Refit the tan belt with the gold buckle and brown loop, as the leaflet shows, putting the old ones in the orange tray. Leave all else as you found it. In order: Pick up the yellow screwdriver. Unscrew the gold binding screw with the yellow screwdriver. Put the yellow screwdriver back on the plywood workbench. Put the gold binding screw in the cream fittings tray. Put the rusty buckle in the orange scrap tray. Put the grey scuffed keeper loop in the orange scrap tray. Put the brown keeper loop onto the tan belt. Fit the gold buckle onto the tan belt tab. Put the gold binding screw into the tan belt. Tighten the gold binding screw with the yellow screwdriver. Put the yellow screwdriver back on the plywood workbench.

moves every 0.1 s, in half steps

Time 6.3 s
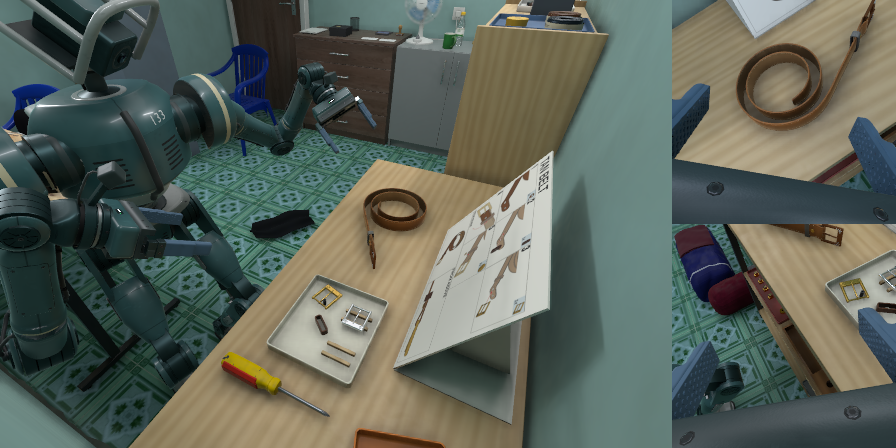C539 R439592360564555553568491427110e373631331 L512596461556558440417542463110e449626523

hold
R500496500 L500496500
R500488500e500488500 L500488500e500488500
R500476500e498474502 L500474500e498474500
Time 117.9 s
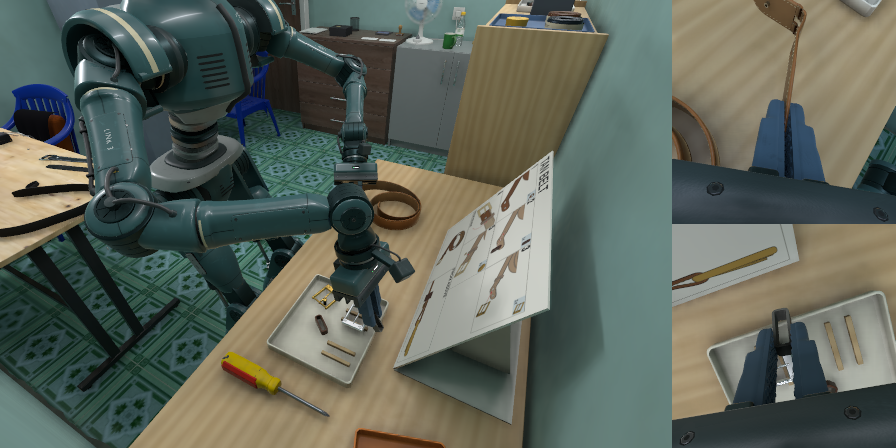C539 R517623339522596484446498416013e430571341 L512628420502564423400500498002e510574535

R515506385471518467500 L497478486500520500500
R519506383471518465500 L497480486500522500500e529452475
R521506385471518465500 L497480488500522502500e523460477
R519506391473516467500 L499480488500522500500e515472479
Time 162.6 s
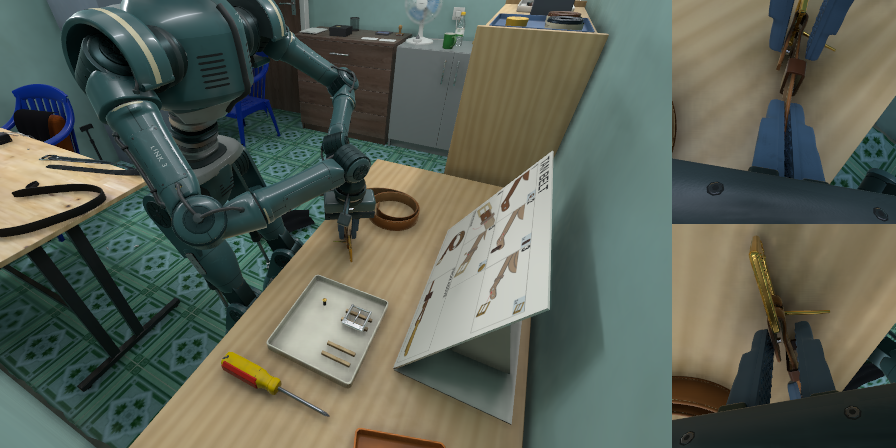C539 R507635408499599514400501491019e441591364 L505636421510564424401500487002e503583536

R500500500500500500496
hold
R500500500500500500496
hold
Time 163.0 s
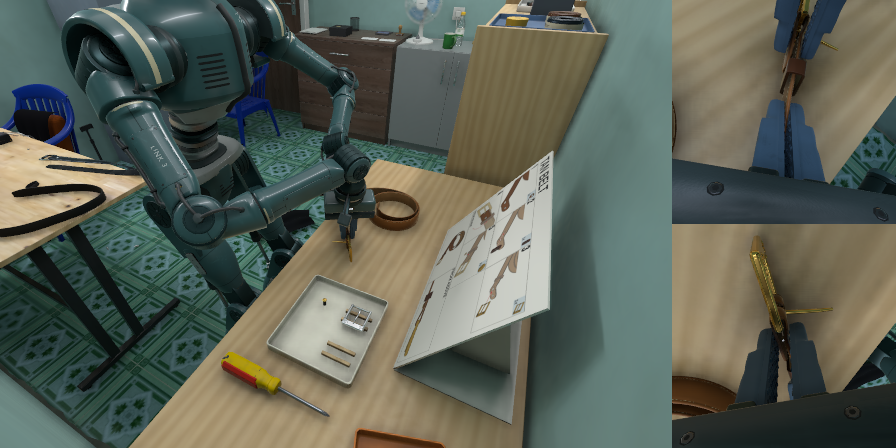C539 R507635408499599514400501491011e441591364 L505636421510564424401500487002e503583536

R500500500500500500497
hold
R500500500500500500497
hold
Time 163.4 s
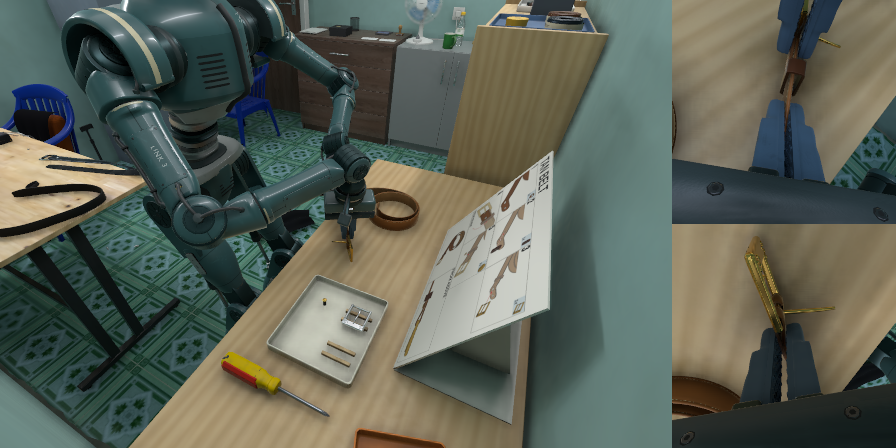C539 R507635408499599514400501491006e441591364 L505636421510564424401500487002e503583536

hold
R500500500500500500506
hold
hold
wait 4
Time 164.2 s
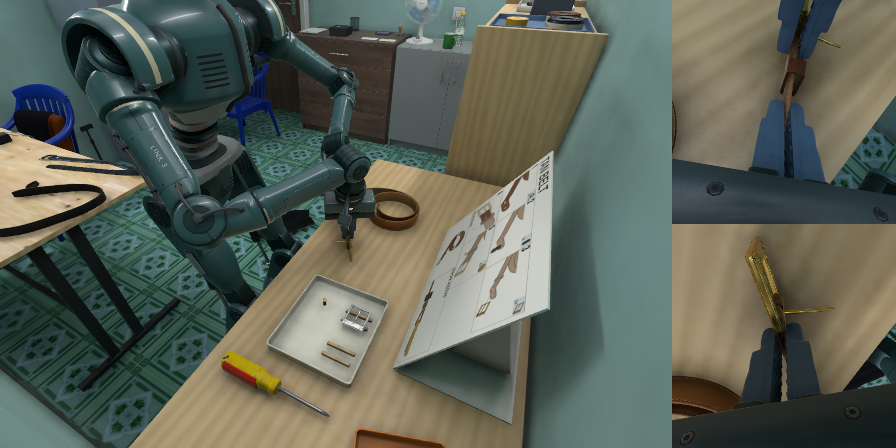C539 R507635408500599514400501491006e441591364 L505636421510564424401500487002e503583536

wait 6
L500502500500500500525
hold
L500500500
hold
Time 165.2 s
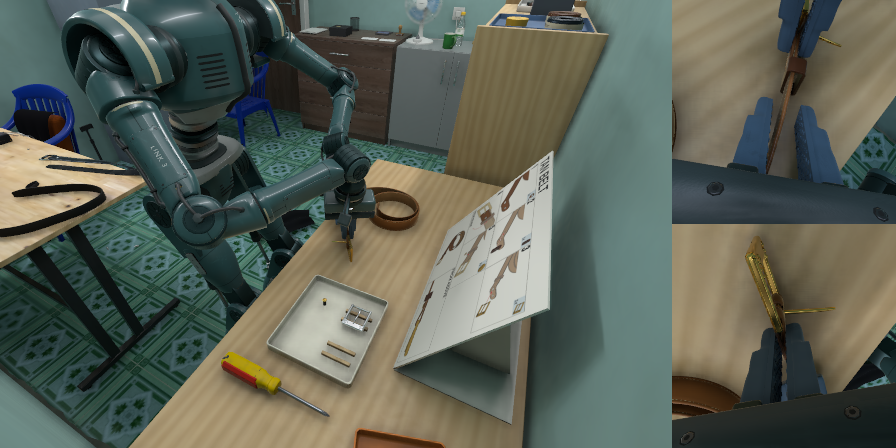C539 R507635408500599514400501491006e441591364 L505636421510564424401500487024e503583536

hold
hold
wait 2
L500500498
L500500496
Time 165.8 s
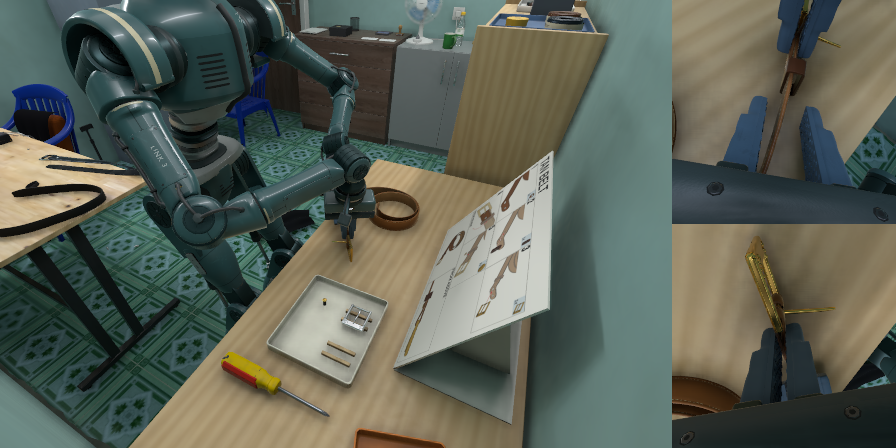C539 R507635408500599514400501491006e441591364 L505636421510564424401500487027e503583535

L500498490498500500500
L501496482496502500500
L501494474494502500500
L503494472492502500500
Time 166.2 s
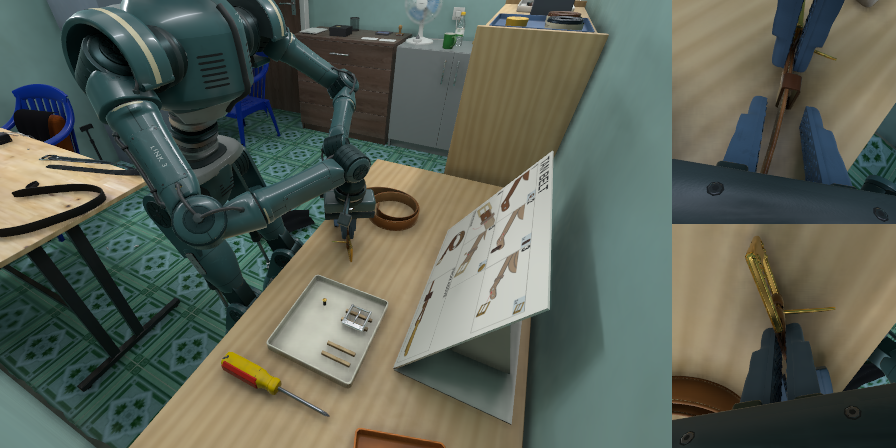C539 R507635408500599514400501491006e441591364 L505635417509562422401500488027e504584533

L503496476494502500500
L501496482496502500500
L500498490
L500498496498500500500
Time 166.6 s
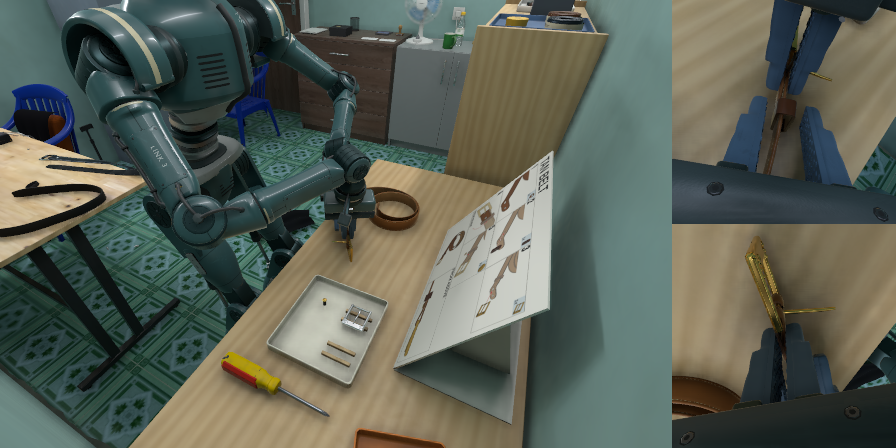C539 R507635408500599514400501491006e441591364 L505635413508559420401500489027e504585530

hold
hold
L500500500500500500472
hold
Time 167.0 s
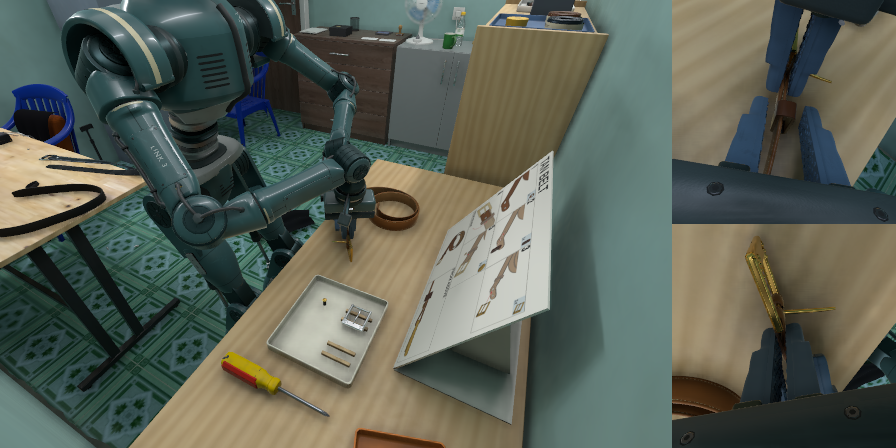C539 R507635408500599514400501491006e441591364 L505634413509559419401500489021e504585530

hold
hold
hold
hold
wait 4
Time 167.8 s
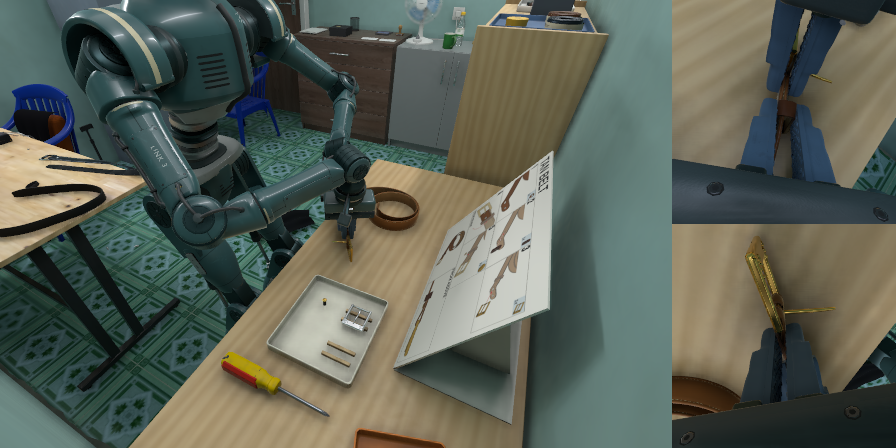C539 R507635408499599514400501491006e441591364 L505634413509559420401500489012e504585530

L500500502
L500500504500502500500e508490500
L502500504
L506500504500502500500
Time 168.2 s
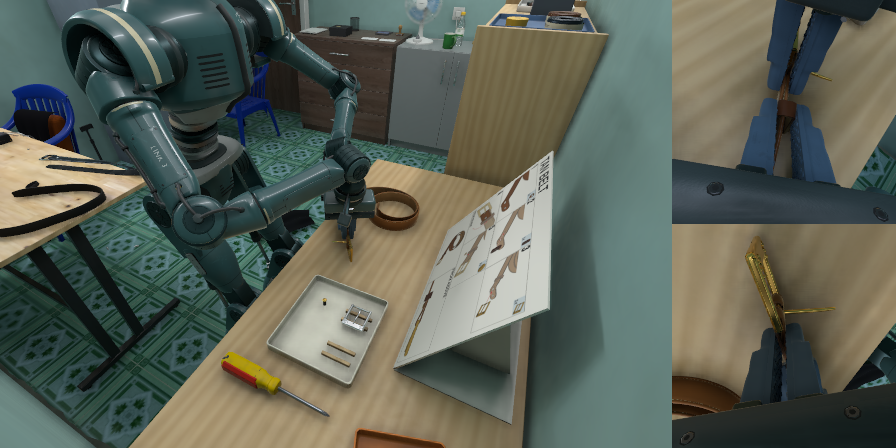C539 R507635408499599514400501491006e441591364 L505634413508559419400500490012e505584530

L506502504500502500500
L504500500500502500500
L504500496
L502500494
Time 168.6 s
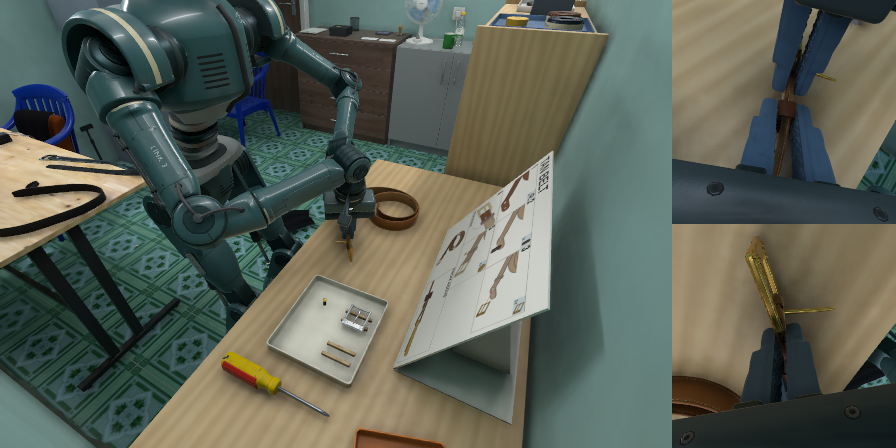C539 R507635408500599514400501491006e441591364 L506634413507559419400500491012e506583530

L500502492
L500500490
L500500490
L500500492
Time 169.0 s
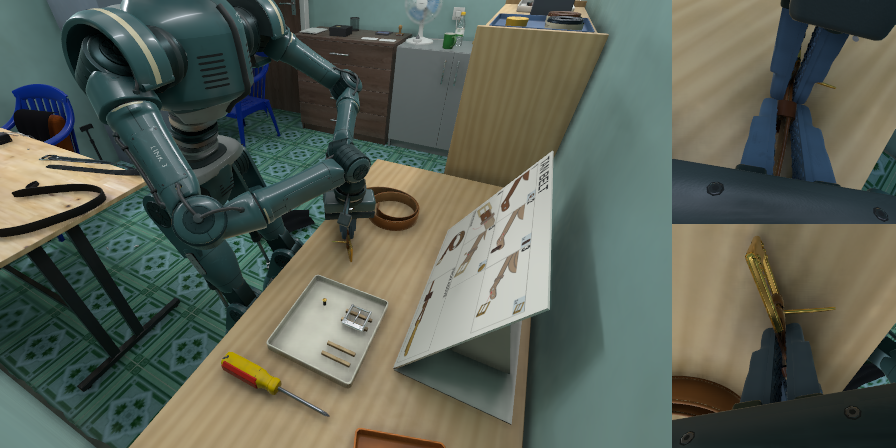C539 R507635408500599514400501491006e441591364 L506634411507559419400500491012e506583528

L500500492
hold
L500500496
hold
hold
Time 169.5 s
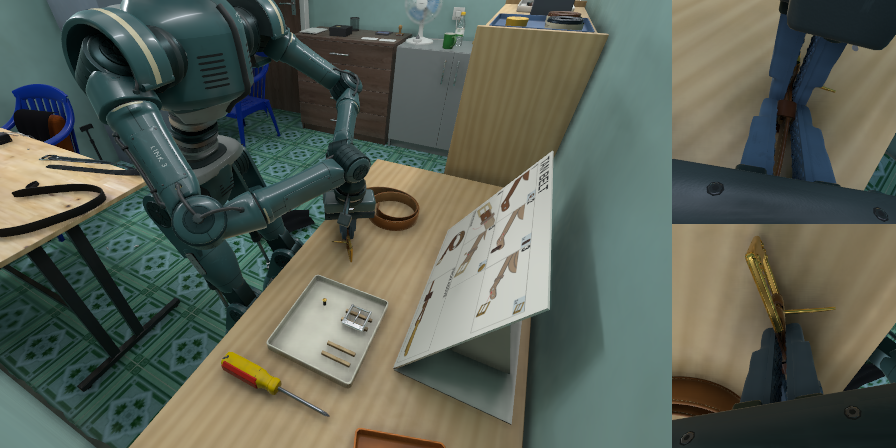C539 R507635408500599514400501491006e441591364 L506634410507559419400500491012e506583527

hold
R500500500502500500522 L500500500500500500507
hold
R500500500500500500500
